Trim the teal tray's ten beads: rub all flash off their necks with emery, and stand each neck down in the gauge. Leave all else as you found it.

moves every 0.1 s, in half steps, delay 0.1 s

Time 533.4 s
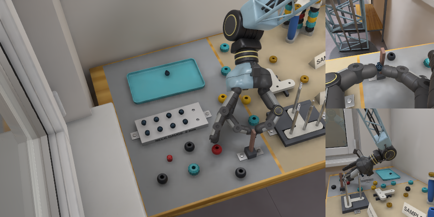C551 R543714400501550413400500499007t500483659i530601674m500513661r470595677e598594408

R501470501
R501480501
R500488503
R498494504
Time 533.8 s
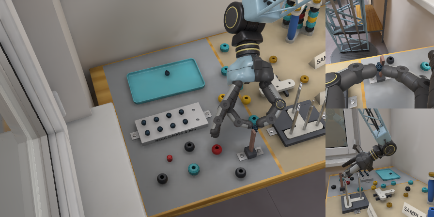C551 R544709401501550414400500499007t500483659i530601674m500513661r470595677e599590405

R500498503
hold
hold
R499500496498502504500
R499500493497502506500e506500500
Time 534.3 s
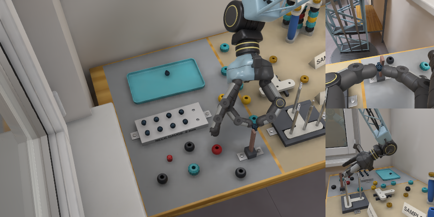C551 R544708401501550413400500499007t500483659i530601674m500513661r470595677e599590405

R499504493497502506500e501502501
R497512494
R499520496
R500526497
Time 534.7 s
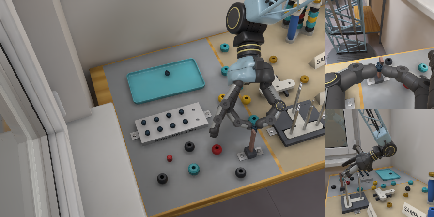C551 R543709400498548413400496500007t500483659i530601674m500513661r470595677e600590406

R500530497
R500530497
R501524501
R503514503
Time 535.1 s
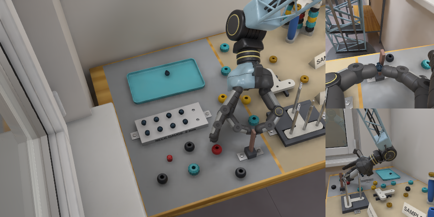C551 R543715400498548412400496500007t500483659i530601674m500513661r470595677e599594408

R503500503
R501484501
R500470500
R500464500
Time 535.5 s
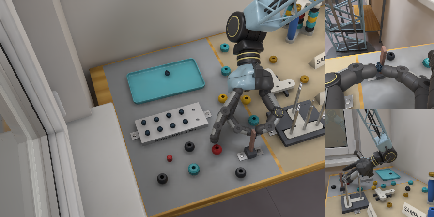C551 R544715400498548413400496500007t500483659i530601674m500513661r470595677e600593408

R499468499
R499476499
R497492497
R499506496
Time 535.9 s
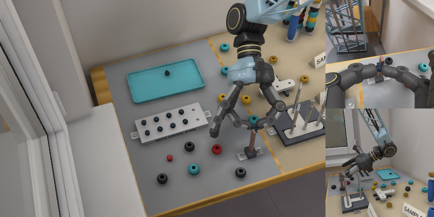C551 R543709400498549413400496500007t500483659i530601674m500513661r470595677e600590406

R499520499
R499526499
R499530499
R500530497
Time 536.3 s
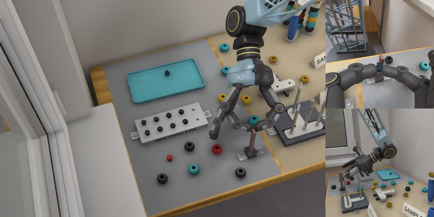C551 R543712400498548413400496500007t500483659i530601674m500513661r470595677e600592407

R501524501
R503514503
R503498503
R501484501
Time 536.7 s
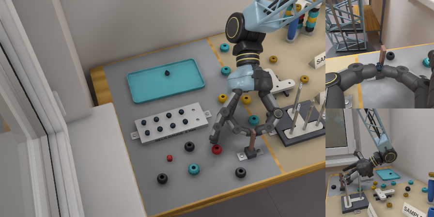C551 R543717400498548412400496500007t500483659i530601674m500513661r470595677e600596409

R500470500
R500464500
R500466500
R500476497
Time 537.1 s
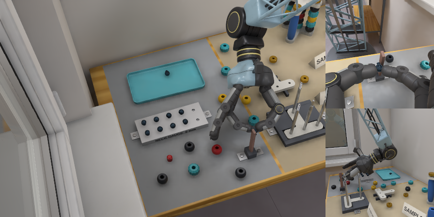C551 R543711400498549413400496500007t500483659i530601674m500513661r470595677e600591406

R499492496
R497506497
R497520497
R499528499
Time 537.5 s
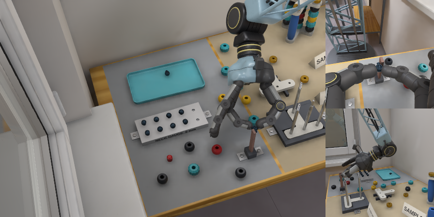C551 R543710400498549413400496500007t500483659i530601674m500513661r470595677e600591407

R499530499
R500530497
R501522501
R503514503
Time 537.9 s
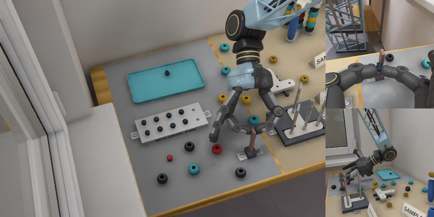C551 R543715400498548412400496500007t500483659i530601674m500513661r470595677e600595408

R503498503
R501484501
R500470500
R500464500
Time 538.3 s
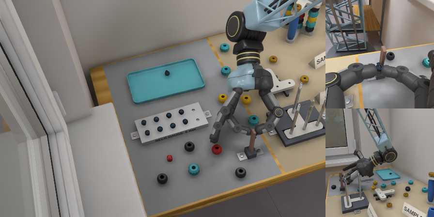C551 R543715400498548413400496500007t500483659i530601674m500513661r470595677e600593408

R501468501
R501478501
R500488503
R500494503
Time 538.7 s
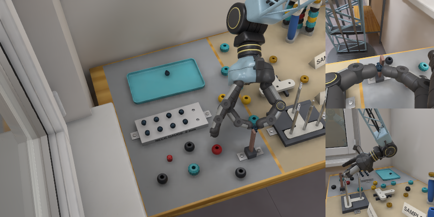C551 R544709401498549413400496500007t500483659i530601674m500513661r470595677e601590406

R500498503
hold
hold
hold
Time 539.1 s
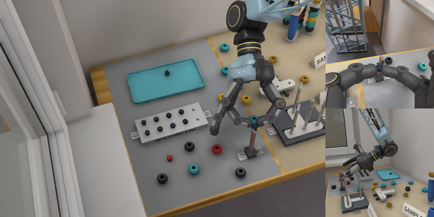C551 R543708401498548413400496500007t500483659i530601674m500513661r470595677e601590406

R499498496504502496500
R498498491507504493500
R498502491506502495500
R499510496
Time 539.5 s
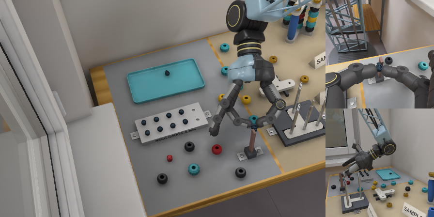C551 R543708400498551414400499502007t500483659i530601674m500513661r470595677e600588405

R497520497t500511493i500499500m500485492
R497524497
R499528499
R499528499i500497501
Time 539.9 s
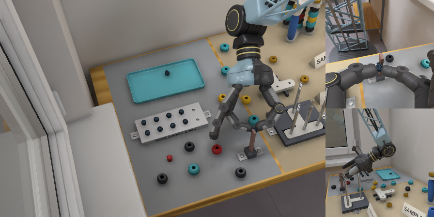C551 R543712400499552414400500501007t500483659i530599674m500513661r470595677e599590405

R500524500
R503514503
R503500503i500497501
R501484501
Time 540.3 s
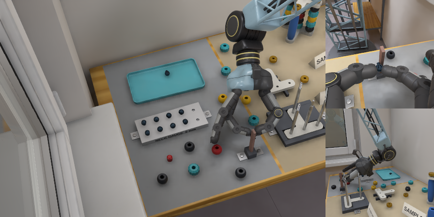C551 R543716400499551414400500501007t500483658i530597675m500513661r470595677e599593407

R499472499
R499466499
R500468500
R500478500
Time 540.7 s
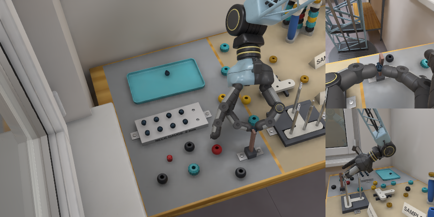C551 R543710400499552415400500501007t500483658i530594676m500513661r470595677e600588405

R497494497
R497506497
R499516496
R497526497
